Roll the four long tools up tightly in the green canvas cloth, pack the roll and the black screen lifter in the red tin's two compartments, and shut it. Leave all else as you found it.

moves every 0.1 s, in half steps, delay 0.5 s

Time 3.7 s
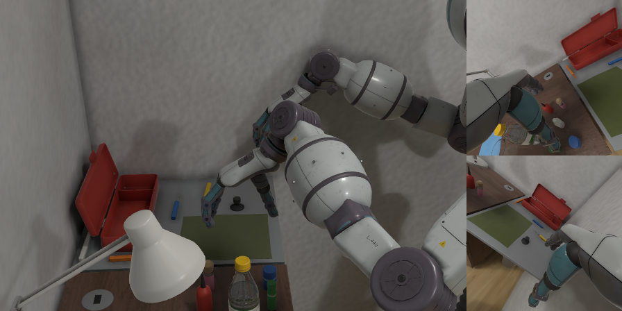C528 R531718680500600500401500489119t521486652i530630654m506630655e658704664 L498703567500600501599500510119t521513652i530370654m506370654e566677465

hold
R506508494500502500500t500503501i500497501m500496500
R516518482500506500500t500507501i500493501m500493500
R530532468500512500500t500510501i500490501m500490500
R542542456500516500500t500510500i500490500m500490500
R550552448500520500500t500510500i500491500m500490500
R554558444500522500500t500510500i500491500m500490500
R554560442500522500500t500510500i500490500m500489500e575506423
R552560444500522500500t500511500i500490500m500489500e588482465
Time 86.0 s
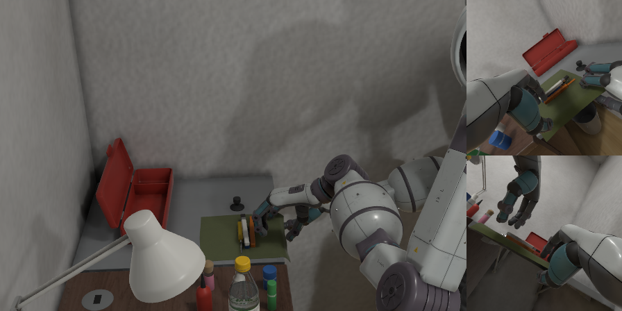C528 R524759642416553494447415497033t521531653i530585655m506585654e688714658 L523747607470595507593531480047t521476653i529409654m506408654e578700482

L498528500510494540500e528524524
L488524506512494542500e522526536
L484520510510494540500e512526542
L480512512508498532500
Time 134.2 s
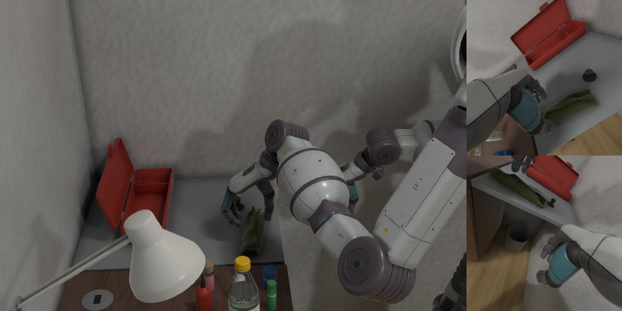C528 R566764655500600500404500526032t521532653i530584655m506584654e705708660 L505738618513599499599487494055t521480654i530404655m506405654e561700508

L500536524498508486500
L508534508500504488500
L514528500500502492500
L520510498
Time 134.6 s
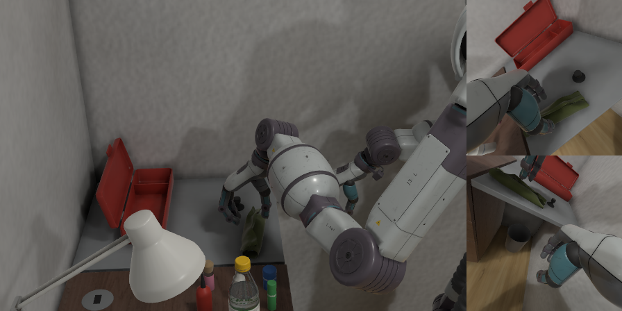C528 R566764655500600500404500526032t521532653i530584655m506584654e705708660 L503743629523597495595476481055t521480654i530404655m506405654e557699517

L522492496
L520478496500500504500
L520474498502500506500
R500500500 L524478496502500510500e506502480
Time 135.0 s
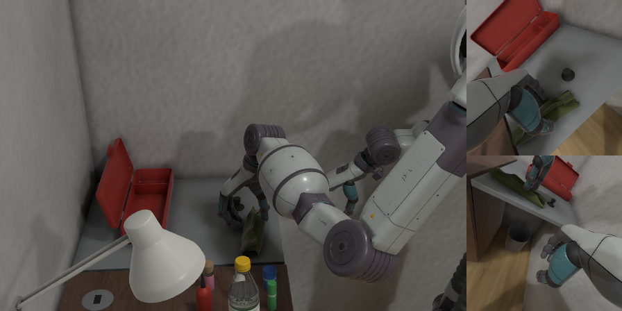C528 R566764654500600500404500526032t521532653i530584655m506584654e705708660 L506749630530595493593469478055t521480654i530404655m506405654e557700521

L530484494502500514500e510504474
L536492494504500518500
L538498494506500520500
L538506494504500522500
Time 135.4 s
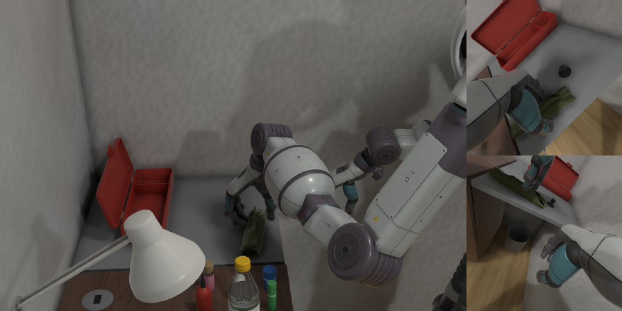C528 R566764655500600500404500526032t521532653i530584655m506584654e705708660 L509745630528596494593472478055t521480654i530404655m506405654e558700519

L536512494504500522500
L534518494506500520500
L530522494506500520500
L528526494504500522500
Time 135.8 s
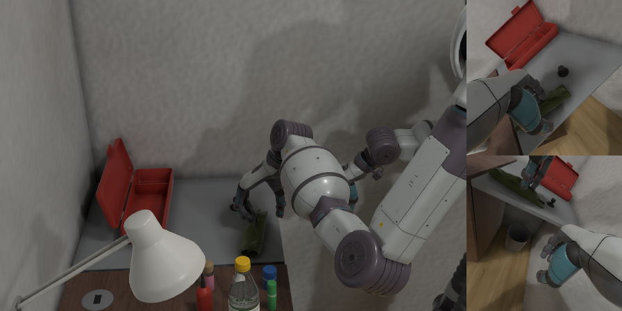C528 R566764655500600500404500526032t521532653i530584655m506584654e705708660 L516743629515599497596485478055t521480654i530404655m506405654e562702513

L528526496504502522500
L522528498504502520500e522506480
L518530498504500518500e520504484
L516526496504500516500
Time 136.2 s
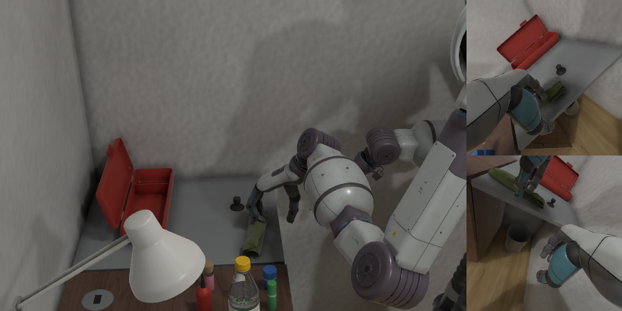C528 R566764655500600500404500526032t521532653i530584655m506584654e705708660 L523747628497600501597503478055t521480654i530404655m506405654e570705507

L518520496504500514500
L514514498504500510500
hold
L500500500
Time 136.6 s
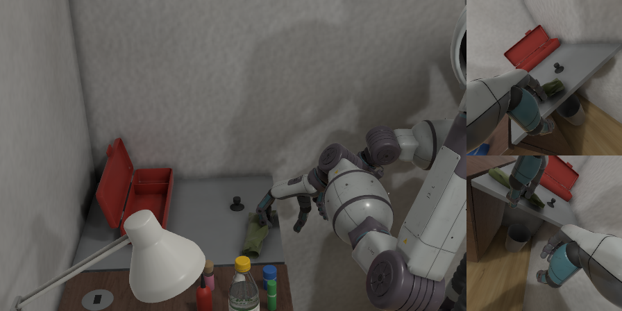C528 R566764655500600500404500526032t521532653i530584655m506584654e705708660 L527752627483599503596517477055t521480654i530404655m506405654e575707503

hold
hold
hold
hold
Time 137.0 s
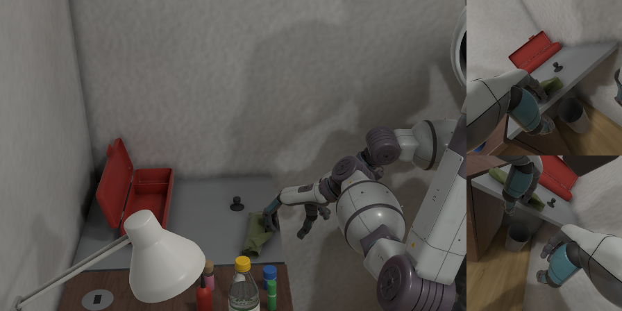C528 R566764655500600500404500526032t521532653i530584655m506584654e705708660 L529755627476597506594525478055t521480654i530404655m506405654e579707501

hold
hold
hold
hold
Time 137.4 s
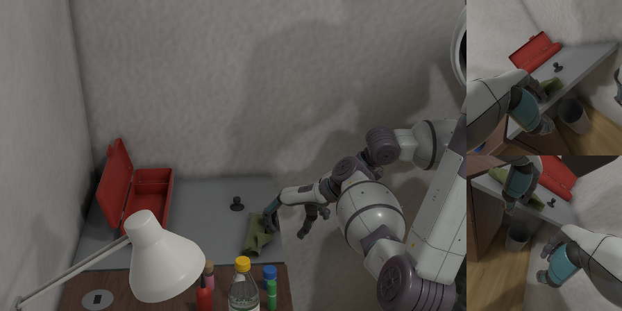C528 R566764655500600500404500526032t521532653i530584655m506584654e705708660 L529755627476597506594524478055t521480654i530404655m506405654e579707501

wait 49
L506482500t500501500i500499500m500498500
L512464498t500503500i500497500m500497500
L504448498498500498500m500497500
L486442500498500494500e474492508
L456448498498496486500e460486514
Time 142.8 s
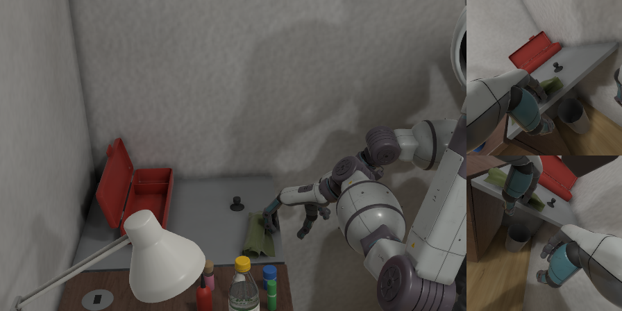C528 R566764655500600500404500526032t521532653i530584655m506584654e705708660 L529755627476597506594524478055t521480654i530404655m506405654e579707501

L430466489496492480500e454484518
L410480485494488476500e452482522
L406490483494488476500e452482524
L422490487498490482500e462484518
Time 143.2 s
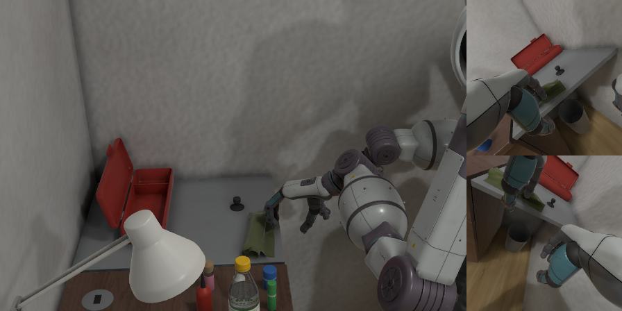C528 R566764655500600500404500526032t521532653i530584655m506584654e705708660 L530746626477597505595523478060t521482653i530402655m506402655e577707502

L450496490498492488500
L474496494498496494500
hold
hold
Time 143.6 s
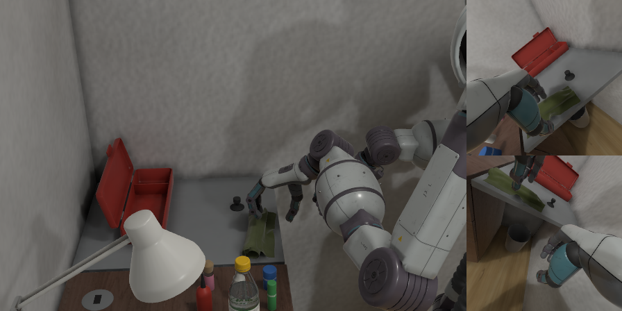C528 R566764655500600500404500526032t521532653i530584655m506584654e705708660 L512740624494600501599506484061t521483653i530401655m506401655e567703506

hold
hold
hold
hold
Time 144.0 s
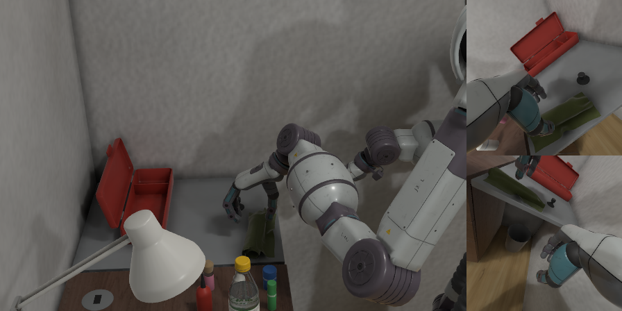C528 R566764655500600500404500526032t521532653i530584655m506584654e705708660 L506739622500600500599500488061t521483653i530401655m506401655e563701508

L498502500
hold
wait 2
L496518502500502498500
L494536502500504496500
